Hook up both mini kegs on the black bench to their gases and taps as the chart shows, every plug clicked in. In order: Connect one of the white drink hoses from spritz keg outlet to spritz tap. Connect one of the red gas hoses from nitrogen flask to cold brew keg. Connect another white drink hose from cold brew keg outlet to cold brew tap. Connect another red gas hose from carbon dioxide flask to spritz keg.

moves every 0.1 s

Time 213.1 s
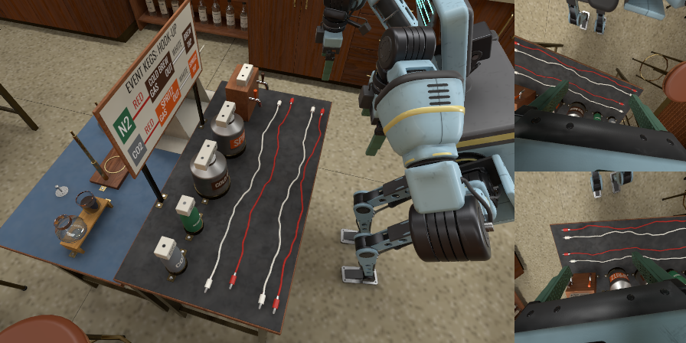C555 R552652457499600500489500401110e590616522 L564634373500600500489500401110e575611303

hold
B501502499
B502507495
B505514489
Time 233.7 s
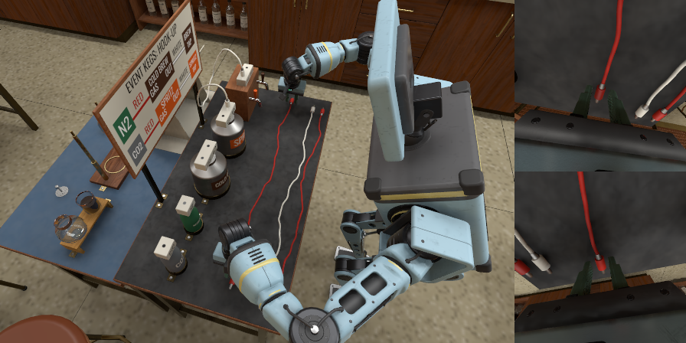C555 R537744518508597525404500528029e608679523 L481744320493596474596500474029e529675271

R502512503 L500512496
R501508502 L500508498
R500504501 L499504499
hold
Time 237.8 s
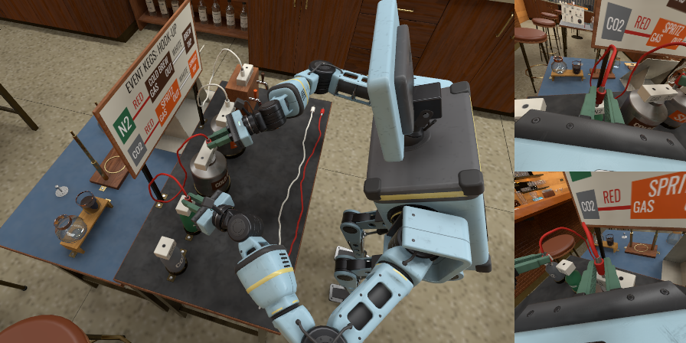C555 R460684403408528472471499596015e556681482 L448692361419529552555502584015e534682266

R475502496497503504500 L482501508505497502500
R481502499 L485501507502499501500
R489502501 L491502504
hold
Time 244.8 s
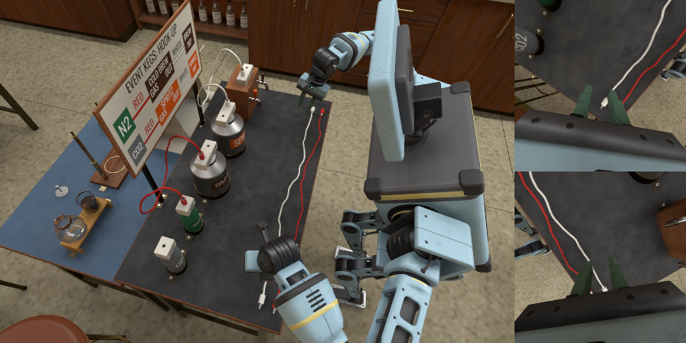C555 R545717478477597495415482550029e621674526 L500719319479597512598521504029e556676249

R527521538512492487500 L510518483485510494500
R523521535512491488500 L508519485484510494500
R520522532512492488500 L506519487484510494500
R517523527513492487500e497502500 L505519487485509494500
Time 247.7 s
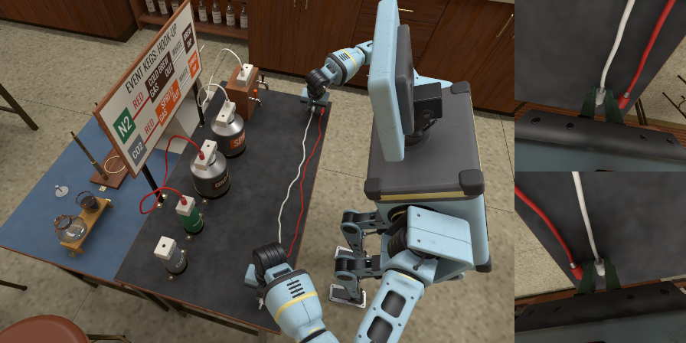C555 R560745505507597525404500529015e625680526 L504745305493596475596500472015e548680253

R496469500497504504500 L499470508505497502500
R494466499495506508500 L498466514509494503500
R492468499493508511500 L498468519512493504500
R490471499492509512500 L497471522513492504500
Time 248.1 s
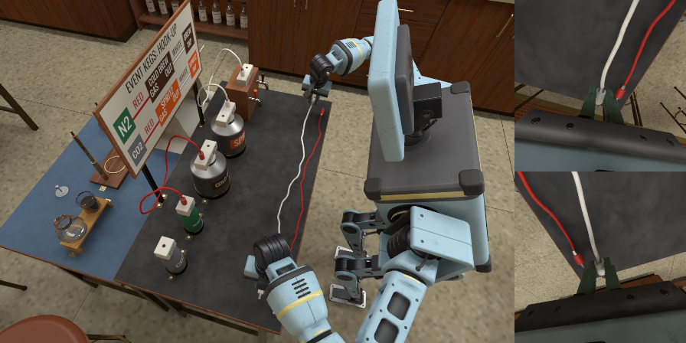C555 R558731504499598518407492537015e630678526 L503732311490598486598507479015e550677252

R488473500491510512500 L496473525514491504500
R487474501491510513500 L495473527515491505500
R486474501491510513500 L494474530515491505500e499492502
R485474501491510513500 L494474533515491505500e495491505
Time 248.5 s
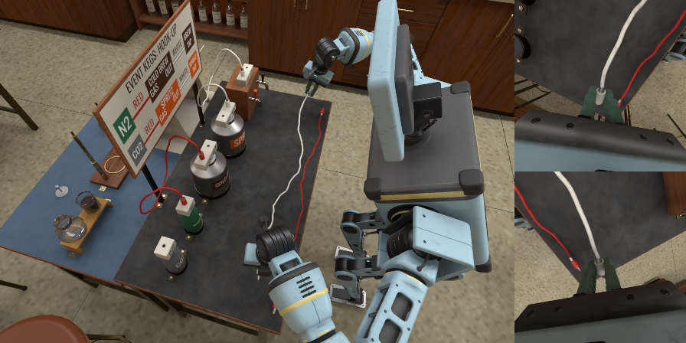C555 R553721505484598507415482550015e635677526 L501722321484599503598516493015e549675253

R483475502492510513500 L493475535515492505500e493492506
R483477502492510513500 L492477536515492505500
R481477502491509514500 L491477537515491505500
R480477503491509514500 L491477539515491505500
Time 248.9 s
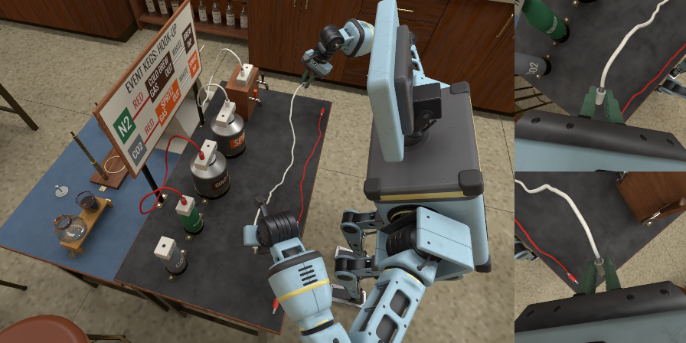C555 R545709505463593497430474566015e638677526 L497709338474593524596524513015e545672256

R479478504491510513500 L490478540515491505500
R478479503492510513500 L489479540515492505500
R477481504492510513500 L488480540515492505500
R477481504491510513500 L487481541515491505500
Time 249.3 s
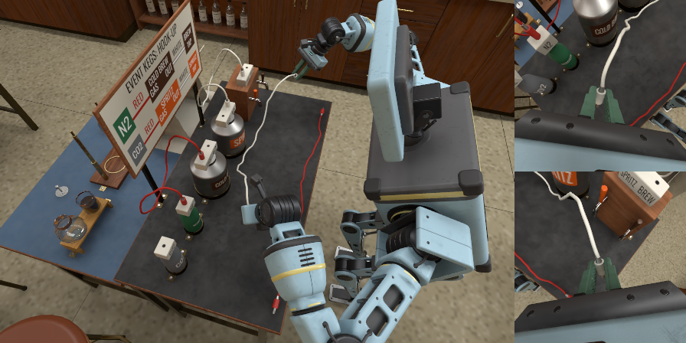C555 R537700507447585493444471578015e638676526 L493701354464585538592526529015e538670262

R476482505491510513500 L486482541515491506500e484493518
R475483505492510513500 L485483541515491506500
R475485505492510513500 L484484540515491505500
R474486506492510514500 L483486540515492505500
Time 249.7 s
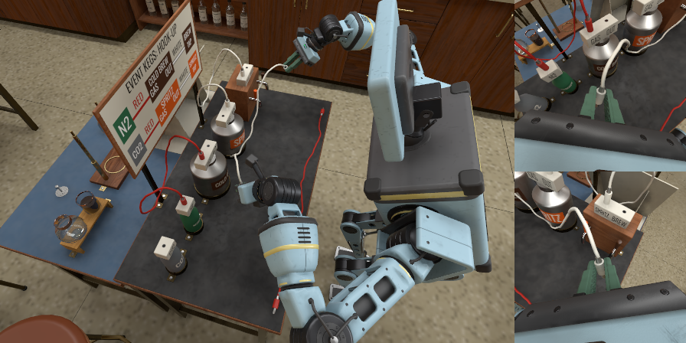C555 R525692509429570492464474590015e637676526 L486693374450571550584524549015e530667271

R473487506491510514500 L482486539515492506500
R473487506491510513500e493497500 L482487538515491506500
R472489507492510513500e491497499 L480489536515491505500
R472491507492510513500e489499500 L479491534515491505500
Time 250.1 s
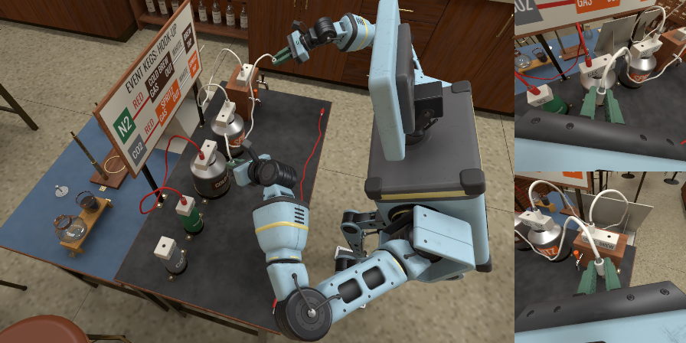C555 R512686512416554496483481597015e633675526 L478687391438554557575517564015e523669283

R471493507492510513500e487501500 L478493532515491505500
R471492507492510514500 L477492530515491506500
R471495508491510514500 L475494527515491506500e489515526
R471497508492510513500 L474497524514491505500
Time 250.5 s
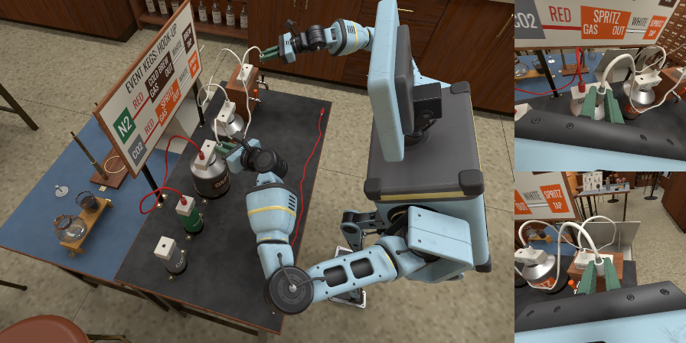C555 R501684514408538502498490600015e627676526 L469685403428538558566508575015e517675295

R472499507494508510500 L476500520511493504500
R474501506495505507500 L477502517507496503500
R478502505 L480501513504498502500
R483502504 L485502509
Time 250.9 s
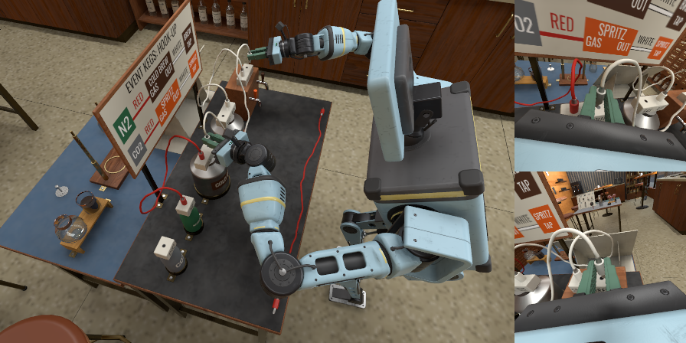C555 R488684517404526508508500600015e618678525 L458685412422526556558500581015e514681305

R491501502500501500500 L492502504
hold
hold
hold
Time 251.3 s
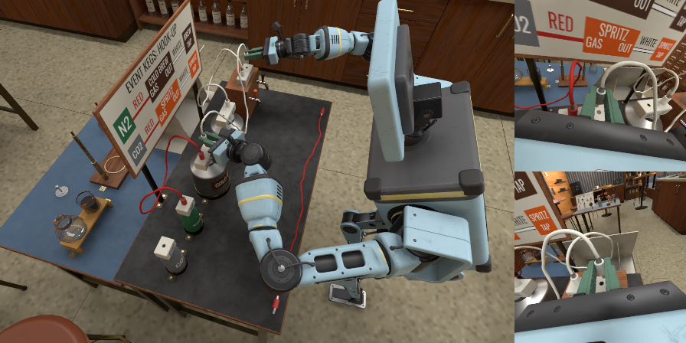C555 R486684517404526509509500600015e615678525 L456685413421526556558500581015e514681306

L500500500
hold
R500500500
R500501499 L501500501
R500505496 L503504504
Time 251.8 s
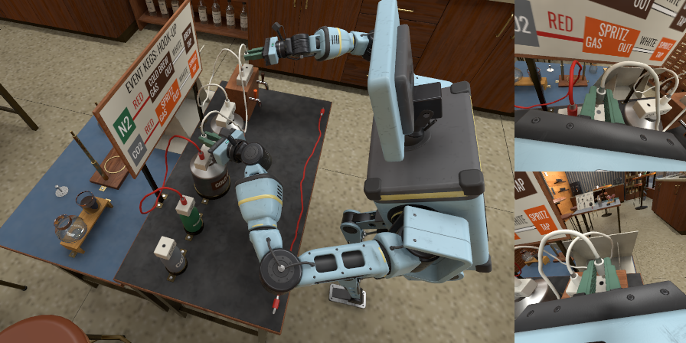C555 R486685517404526509509500600015e615678525 L456685413421526556558500581015e514681306

R500509492500500501500 L504509506e499502505
R500510494 L503511505
R500509498 L501509502
R500508500 L500509500
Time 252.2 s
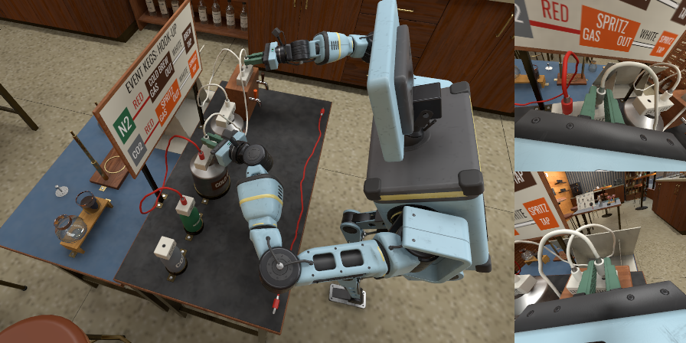C555 R486689515404526509509500600015e615680525 L457690415421526556558500581015e514683308

R500509500500500499500 L500509500
R500509500 L500509500499500499500
R499511500 L499511500
R499510500
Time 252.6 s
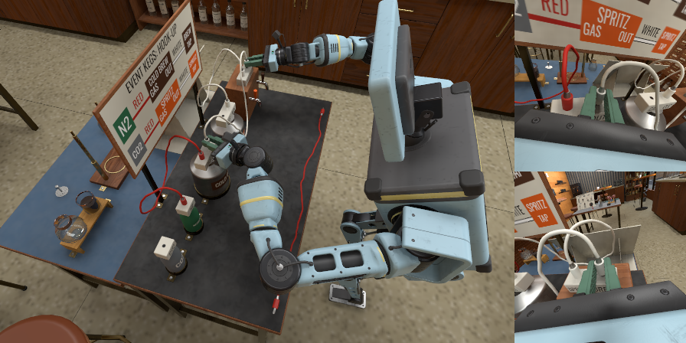C555 R486691515404525509509500600015e615681525 L457692415421526556558500581015e514685308

hold
hold
R499510500499500497500 L499509500499500498500
R499514501 L499513500
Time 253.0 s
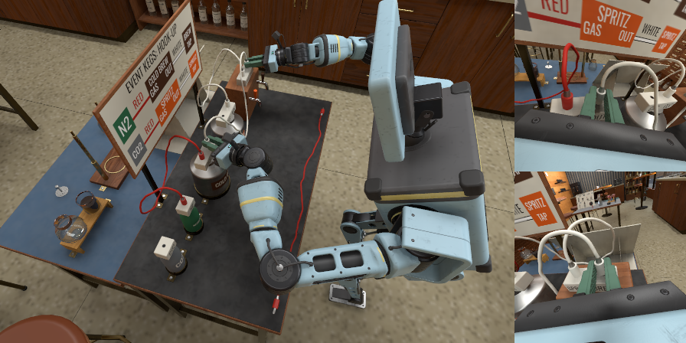C555 R486692515404526509509500600015e615682525 L457692415421525556558500581015e514685308

R499517501500500497500 L499517500498500497500
R499519501e500499500 L499519501
R499519501 L499519501
hold
